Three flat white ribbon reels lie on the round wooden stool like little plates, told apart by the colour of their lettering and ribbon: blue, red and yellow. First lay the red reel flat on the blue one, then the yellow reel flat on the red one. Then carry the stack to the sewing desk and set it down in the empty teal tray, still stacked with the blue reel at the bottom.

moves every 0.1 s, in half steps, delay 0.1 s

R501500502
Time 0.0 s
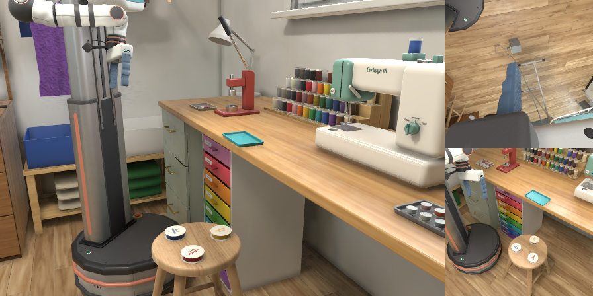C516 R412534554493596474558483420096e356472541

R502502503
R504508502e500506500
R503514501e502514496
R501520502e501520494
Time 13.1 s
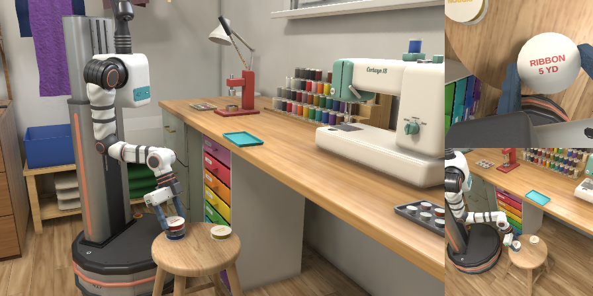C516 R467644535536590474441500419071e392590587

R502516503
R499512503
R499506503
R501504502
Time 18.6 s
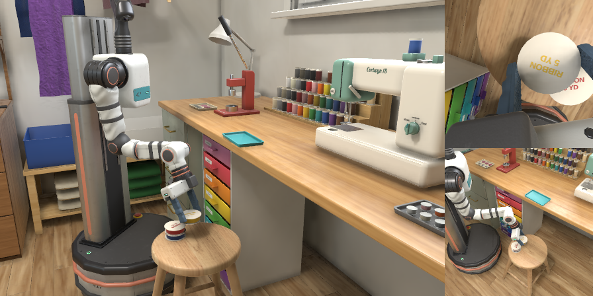C516 R478638537537590477446501416071e403590587

R458502498498512501500
R481502500
R496502500
hold
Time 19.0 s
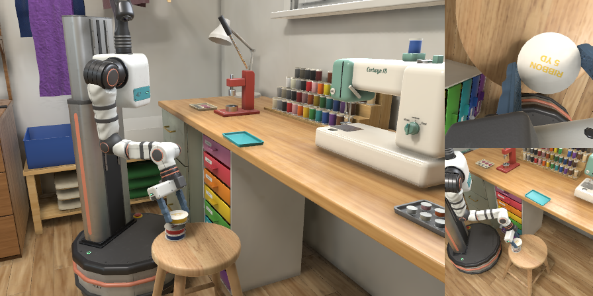C516 R470638536535590473440500420071e395590589

hold
R493506500503500501500
R487512501504498500500
R488516500
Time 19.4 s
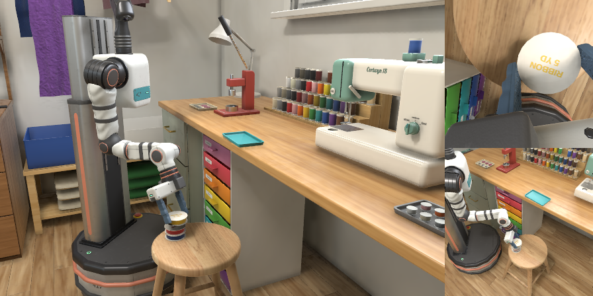C516 R468640536535590475440501420071e393590587

R496514500
R498512501
R498508501
hold
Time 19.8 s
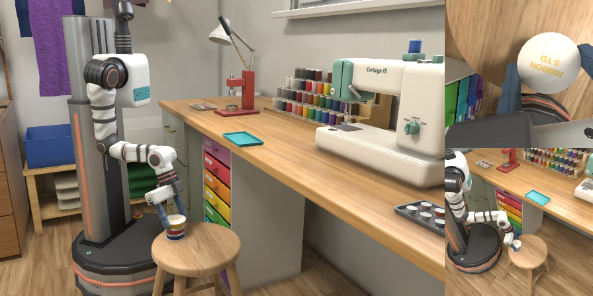C516 R468643536536590476441502419071e392590587

R501502502500500500525
hold
R501500502
hold
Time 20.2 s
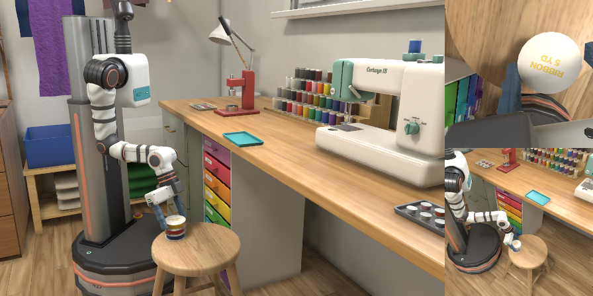C516 R467643536536590476441502420096e392590587

hold
hold
R502508503
R506518506
R506526506497502499500
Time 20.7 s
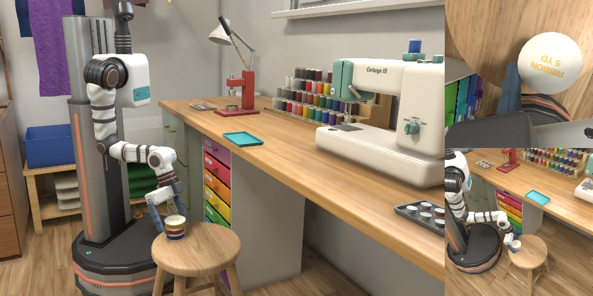C516 R468644536536590476441502419096e393590587

R503530501
R502524499497502499500
R500516500497500499500
R500510500497500499500
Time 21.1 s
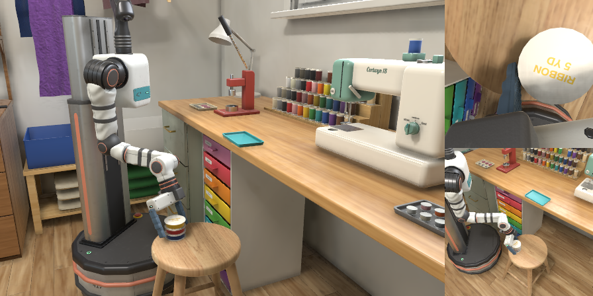C516 R468650536536590474440501420096e394590587

R500508500
hold
hold
R501498502500500500472
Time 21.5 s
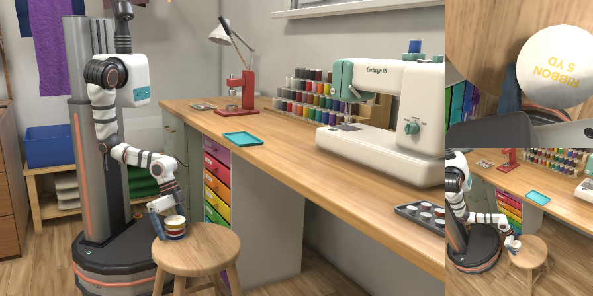C516 R468651536536589473440500420096e394590587

hold
hold
hold
R500500500
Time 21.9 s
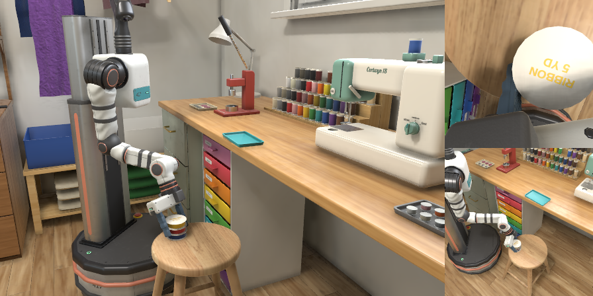C516 R468651536536589473440500420071e394590587

hold
R500500500500500500495
hold
hold
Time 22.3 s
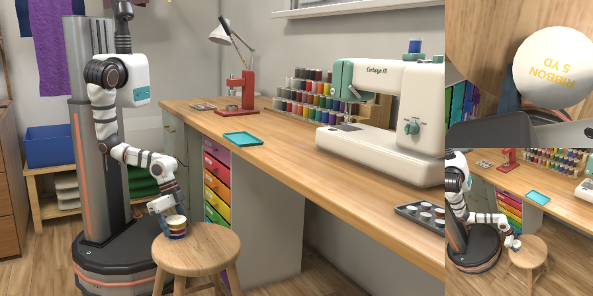C516 R468651536536589473440500420071e394590587

R501496502
R501486502e500486500
R500472500e500468500
R500458500e500458500
R501448502e499458503
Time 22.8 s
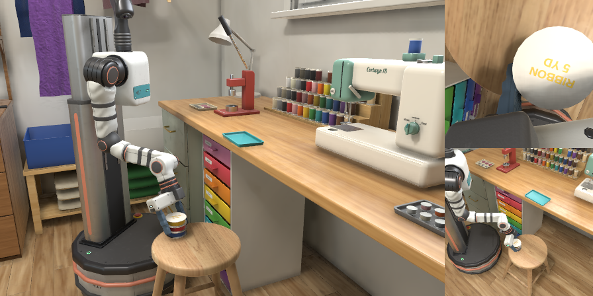C516 R468648536536589473440500420071e394587587

R499450503e499460503
R498458501e500460500
R500458500e500460500
R500458500e500460500
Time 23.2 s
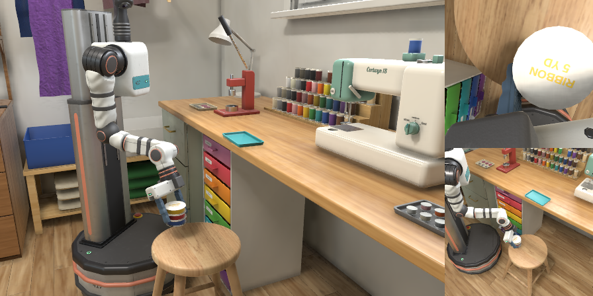C516 R468637536536589473440500420071e393578588

R501462502e500460500
R501462502e500460500
R501460502e500460500
R500458500e500460500
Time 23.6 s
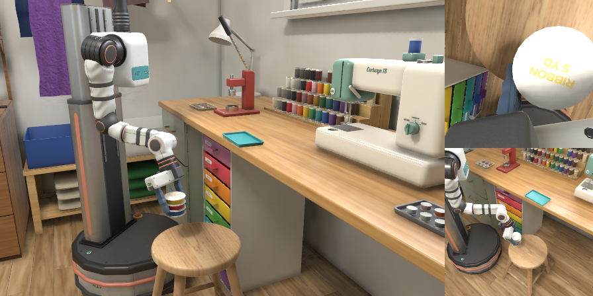C516 R468629536536589473440500420071e393569587

R500464500e502460499
R500478500e501464497
R501492502
hold
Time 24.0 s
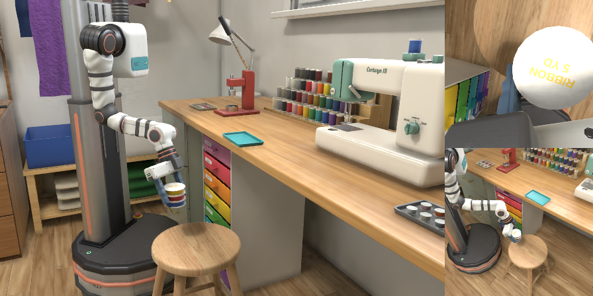C516 R468621536536589473440500420071e394561587

hold
hold
hold
R504490502500496500500
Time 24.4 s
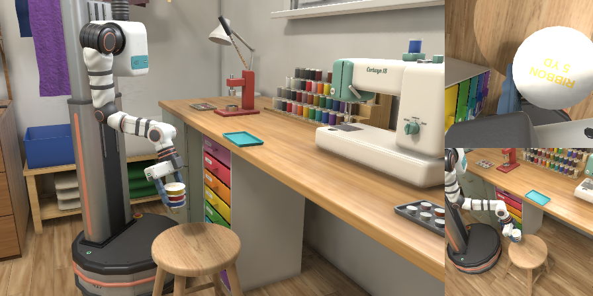C516 R468621536536589473440500420071e394560587

R508478502500492500500
R517460501500484500500
R524444501500476500500
R530428502500468500500
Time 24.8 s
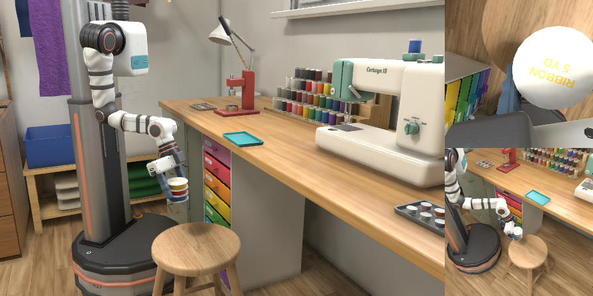C516 R471615536538589477447500415071e394560587

R535418503500464500500
R538416504500464500500
R537416502500464500500
R537418505500462500500
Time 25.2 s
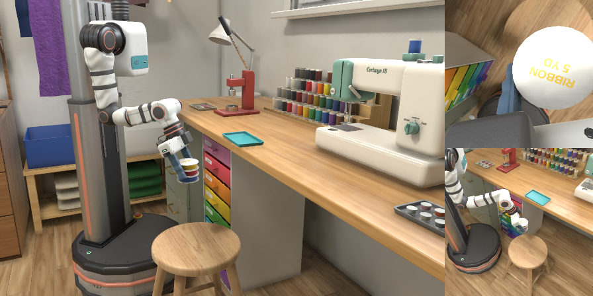C516 R479598537543589487472500404071e399561582

R538420507500462500500
R540426510500464500500
R541434516500464500500
R545442521500464500500
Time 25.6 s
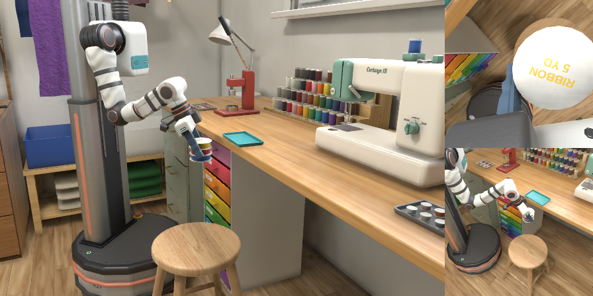C516 R487581538544590500500500400071e410559574

R548448524500464500500
R552456529501464497500
R553464535501464497500
R555474541500464500500
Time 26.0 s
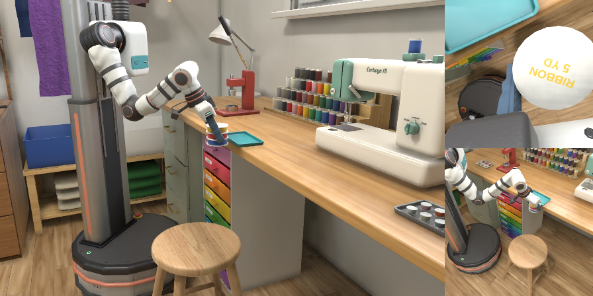C516 R498571544543589513528500404071e424554571

R557480544500466500500
R555490545499468498500
R550496541499474498500
R534500531499482498500
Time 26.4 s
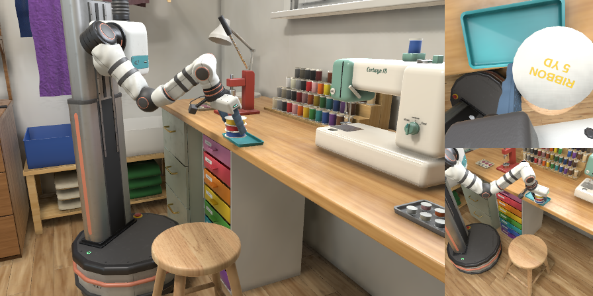C516 R510567553538590524552501415071e436546574

R520500520499490498500
R509500511
hold
R498500501500500500500
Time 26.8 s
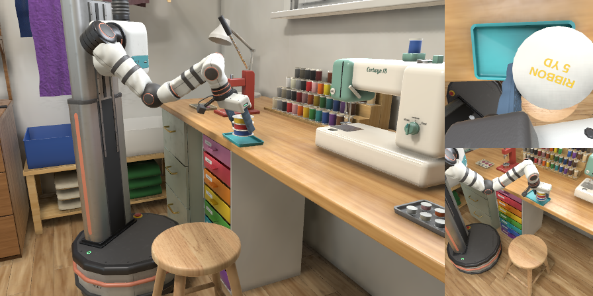C516 R515568557536590526558500419071e441543575

hold
hold
R504500509
R508502516
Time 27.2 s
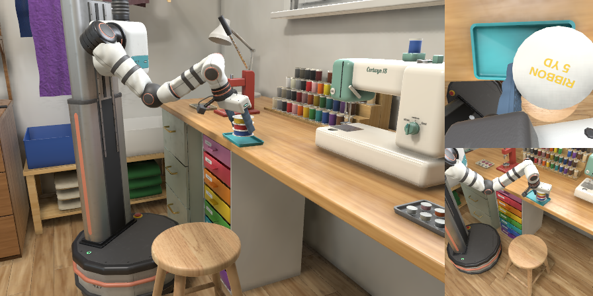C516 R515568557536590526558500419071e441543575

R512512519
R511520517
R506524513502500499500
R502522506
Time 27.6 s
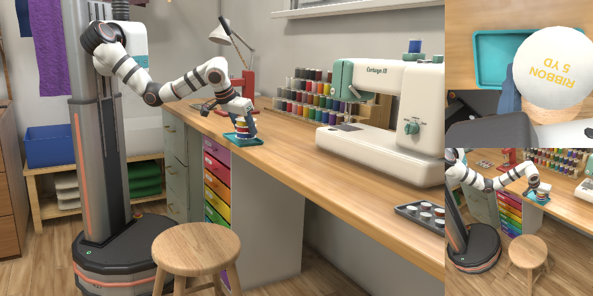C516 R517571560536589526558500419071e441542578

R498516501
R498510501
R499506503
R499504503
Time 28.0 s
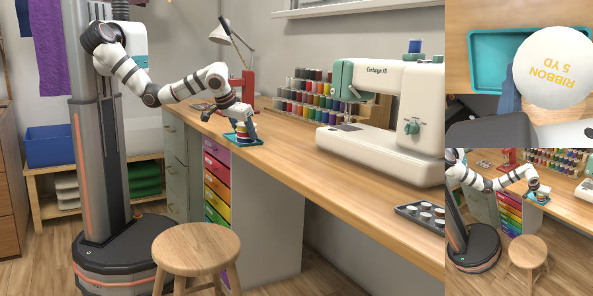C516 R517575560536589527558501419071e440543578

hold
hold
R499502503500500500525
hold
hold
